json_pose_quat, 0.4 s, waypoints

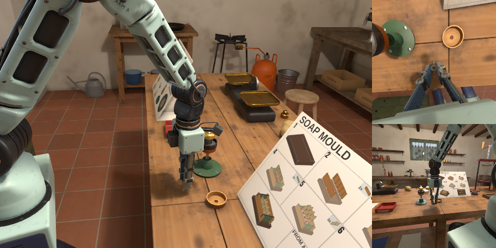R 448 32 44, 0 0 -100, -7 -100 0, 18. Camera 180 -560 577, 36 80 -47, 92 -39 3
{"arm": {"position": [0.448, 0.032, 0.044], "rotation": [0.001, -0.999, 0.036, 0.001], "gripper": 0.018}}

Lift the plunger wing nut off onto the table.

{"arm": {"position": [0.448, 0.031, 0.022], "rotation": [0.001, -0.999, 0.034, 0.000], "gripper": 0.001}}
